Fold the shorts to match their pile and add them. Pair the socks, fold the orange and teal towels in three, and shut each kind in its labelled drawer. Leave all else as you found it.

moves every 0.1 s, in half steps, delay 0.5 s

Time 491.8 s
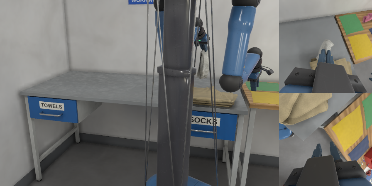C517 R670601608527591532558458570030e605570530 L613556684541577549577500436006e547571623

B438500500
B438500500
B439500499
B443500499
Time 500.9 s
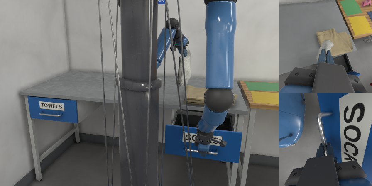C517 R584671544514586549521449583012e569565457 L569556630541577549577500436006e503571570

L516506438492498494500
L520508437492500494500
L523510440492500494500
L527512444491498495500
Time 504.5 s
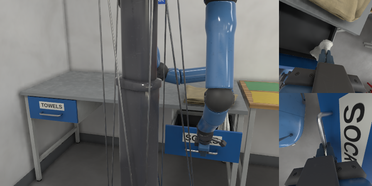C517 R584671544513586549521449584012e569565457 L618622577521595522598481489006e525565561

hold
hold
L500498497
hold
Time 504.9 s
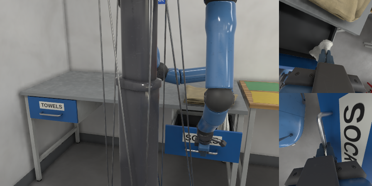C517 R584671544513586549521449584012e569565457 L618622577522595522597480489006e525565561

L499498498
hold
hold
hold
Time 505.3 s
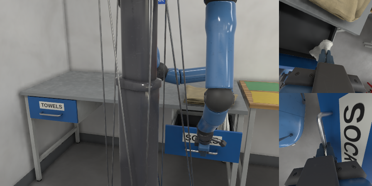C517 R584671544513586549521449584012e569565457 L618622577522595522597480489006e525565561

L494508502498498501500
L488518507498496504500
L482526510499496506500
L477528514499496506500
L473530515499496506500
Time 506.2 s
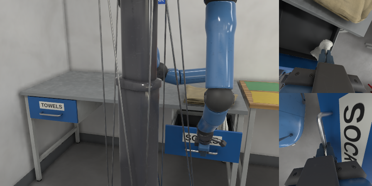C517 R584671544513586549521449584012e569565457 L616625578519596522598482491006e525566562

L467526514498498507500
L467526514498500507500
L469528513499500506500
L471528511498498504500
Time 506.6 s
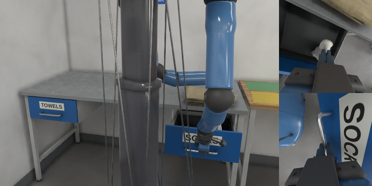C517 R584671544513586549521449584012e569565457 L609632582514597521599488492006e522567563

L472528513498498504500
L472528513498498504500
L471530511498498504500
L471530511498500504500
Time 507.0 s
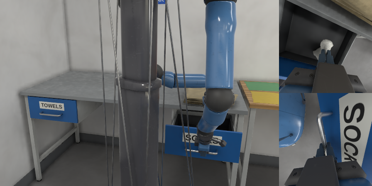C517 R584671544513586549521449584012e569565457 L602639586509598520599492493006e518568564

L472530513499500506500
L472530513
L473530512498498504500
L473530512498498504500
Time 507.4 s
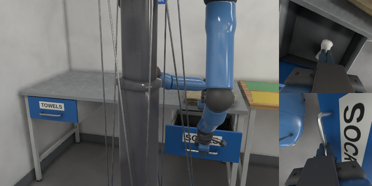C517 R584671544513586549521449584012e569565457 L596645589506598518600495494006e516568564

L473530512498500504500
L471530511499500506500
L471530511498498504500
L471530511498498504500
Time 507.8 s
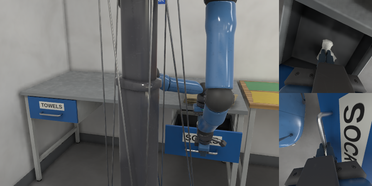C517 R584671544513586549521449584012e569565457 L590652591502598518600499494006e514569565

L473530512499498506500
L473530512499500506500
L473530512499500506500
L471530511501498507500
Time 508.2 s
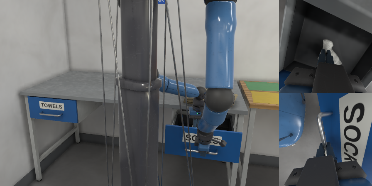C517 R584671544513586549521449584012e569565457 L583660594499599516600502495006e513569566

L471528511501498507500
L476522509501500507500
L484514506
hold
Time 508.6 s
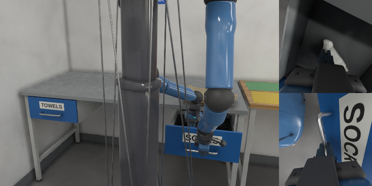C517 R584671544513586549521449584012e569565457 L577667597495599515600506496006e514569567

L497502500
hold
L500498500
hold
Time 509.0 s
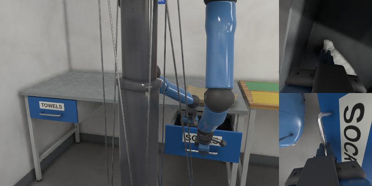C517 R584671544513586549521449584012e569565457 L571673600490598515599511496006e516568569

hold
hold
hold
hold
L500500500501500502505
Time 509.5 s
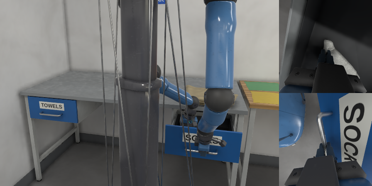C517 R584671544513586549521449584012e569565457 L570674600490598515599511496006e517568570

L500500500501500502515
L500498500
L498498501500500500522
hold
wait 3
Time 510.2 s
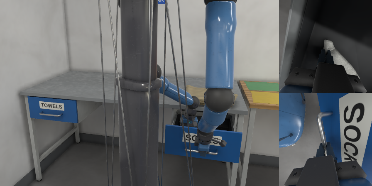C517 R584671544513586549521449584012e569565457 L571674600489598516599512496006e517568570

hold
L500498500501500502500
L496498501503500503500
L488500502503500503500
L481500503502498506500
L481498505504498507500
L484496506504500507500
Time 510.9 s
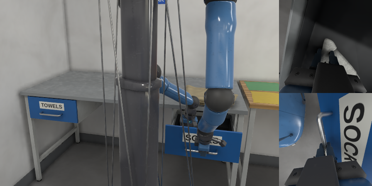C517 R584671544513586549521449584012e569565457 L570674600489598515599512496028e517568570

L487496503
L492480499
L493458495500502497503
L492436494499506493500
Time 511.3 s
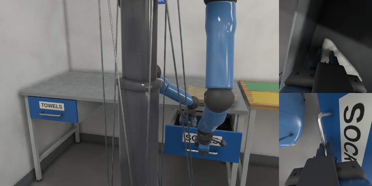C517 R584671544513586549521449584012e569565457 L568674601486598517599515497028e517568569

L489420493500508490507
L489414493501508489500
L492412494502508490504
L492414494502510490500
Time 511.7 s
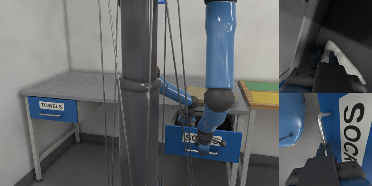C517 R584671544513586549521449584012e569565457 L566673602483597518598518497028e514569569

L488416495503512487506
L481420495504514489500
L472424497505518491505
L460426499506520492500
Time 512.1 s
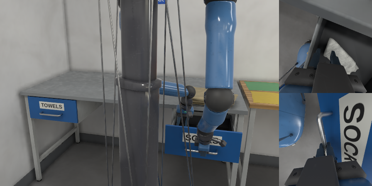C517 R584671544513586549521449583012e569565457 L564655600491598519599511492035e498572563

L449428501505522493506
L441432504505522493500
L437436508506522492506
L434444511508524494500
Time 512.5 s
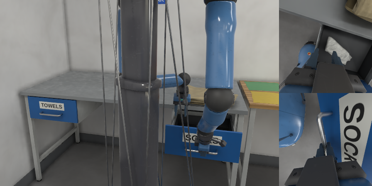C517 R584671544513586549521449583012e569565457 L561637599501598522599503483045e486572558

L435450515508526494505
L431456521510526497500
L430464522512526498503
L441474520510520500500
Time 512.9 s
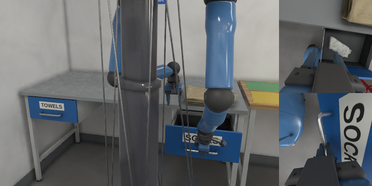C517 R584671544513586549521449583012e569565457 L552623600509597524595498470056e472570551

L457484514507514499500
L478492508
L494498502501502502500
hold
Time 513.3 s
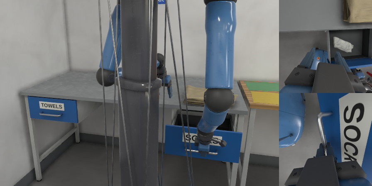C517 R584671544513586549521449583012e569565457 L536610603520594527586496450067e462565537

hold
hold
hold
R500502497
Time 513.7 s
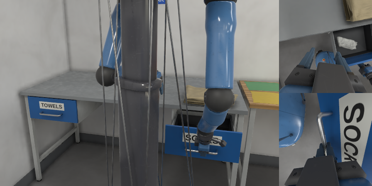C517 R584671544513586549521449583012e569565457 L526606606524593529580498440070e465561525

R502502509
R508502525
R511502545
R517502561
R519504567
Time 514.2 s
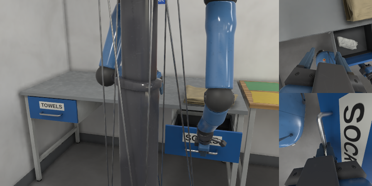C517 R584671544513586549521449583012e569565457 L526606606524593529580499440070e465562526

R518504566
R517504561
R516504560503500500500
R516502560
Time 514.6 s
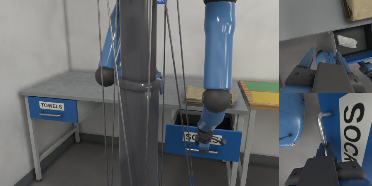C517 R585671547513587548522451584012e569566460 L526606606524593529580499440070e465561526

R517502561504500499500
R518502563
R518502563
R517502561
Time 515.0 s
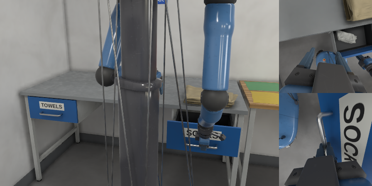C517 R588671559513587548522451584012e569569469 L526606606524593529580499440070e465561526

R516502560
R516502560
R517502561
R517500561
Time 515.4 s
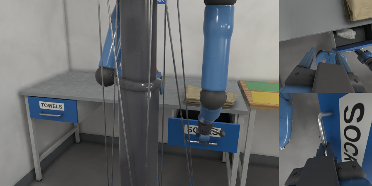C517 R591671570513587548521450584012e571571478 L526606606524593529580499440070e465562526

R516500560
R517500561
R517500561
R516500560
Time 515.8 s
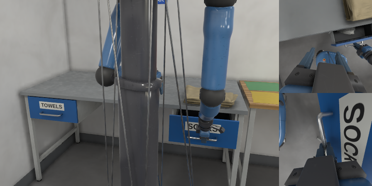C517 R594671581513586549521450584012e573572488 L526606606524593529580499440070e465562526

R515500553
R512500542
R509500529
hold
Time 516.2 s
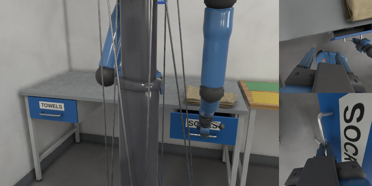C517 R597671592513586549521450584012e575572500 L526606606524593529580499440070e465562526

hold
hold
R505500512
hold
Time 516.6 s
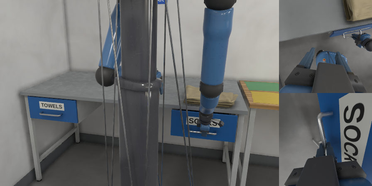C517 R599671600513586549521449584012e578570510 L526606606524593529580499440070e465562526

R504500515
R506500516
R505500519
hold
R506500516
R506500516
R505500519
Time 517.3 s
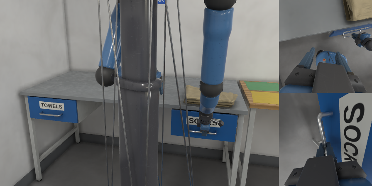C517 R599671601513586549521450584012e578570511 L526606606524593529580499440070e465562526

hold
R506500516
R506500516
R507500518
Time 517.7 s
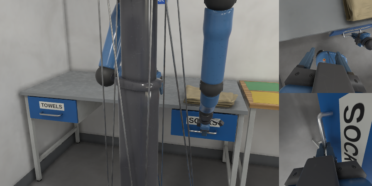C517 R599671601513586549521450584012e578570513 L526606606524593529580499440070e465562526

R506500516
R506500516
R506500516
R505500519
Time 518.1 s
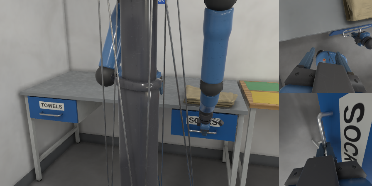C517 R600671602513586549521450584012e579569514 L526606606524593529580499440070e465562526

hold
R506500516
hold
hold
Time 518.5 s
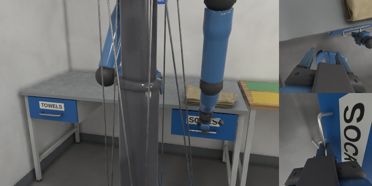C517 R600671603513586549521450584012e579569515 L526606606524593529580499440070e465562526

hold
hold
R503500510503502500510
R503500510503502500513
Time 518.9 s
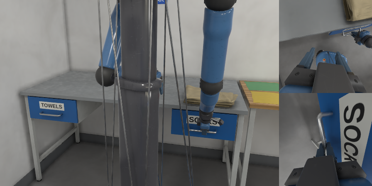C517 R600671604513586549521450584012e579568517 L526606606524593529580499440070e465562526

hold
R501500504
R500498500500500500500
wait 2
R500498497
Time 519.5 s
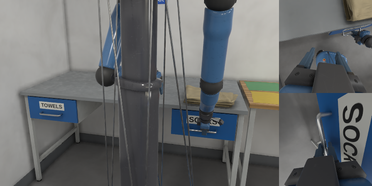C517 R600671605513586549522449583024e579568517 L526606606524593529580499440070e465562526

R498486491
R496470485
R494454474
R491442464500500500511
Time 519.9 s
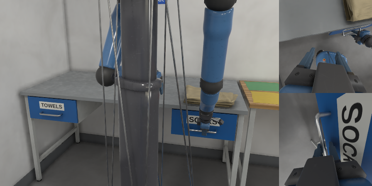C517 R601671606513586549522449583025e579568517 L526606606524593529580499440070e465562526

R491440458
R494442458498500501519
R497446456
R499446454496500501528
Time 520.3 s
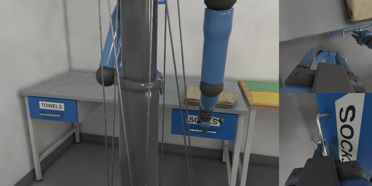C517 R600666603513586549522449583025e578570512 L526606607524593529580498440070e465562526

R500446453
R502446452498502501508
R500446450497502503500
R502446452496500501506
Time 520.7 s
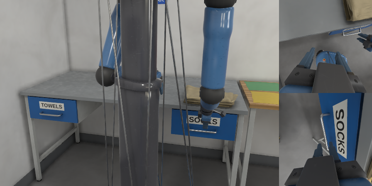C517 R598653594513586549522450584031e574572495 L526606606524593529580498440070e465562526

R503448453496500501500
R503450453496500501503
R503460463
R502472475
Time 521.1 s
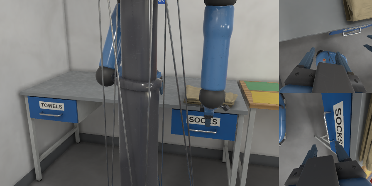C517 R598641583512588546523452585061e571572482 L526606606524593529580498440070e465562526

R501486489
hold
hold
hold
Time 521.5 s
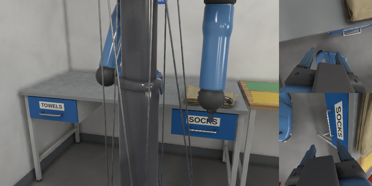C517 R599629573512589544523455586069e567570472 L526606606524593529580498440070e465562526

hold
hold
hold
R500500500498500501500
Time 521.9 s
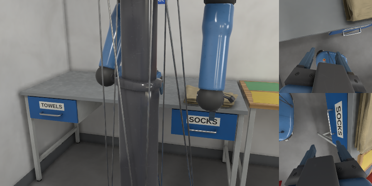C517 R599626570512589544523455586069e566569469 L526606606524593529580499440070e465562526

hold
hold
hold
hold
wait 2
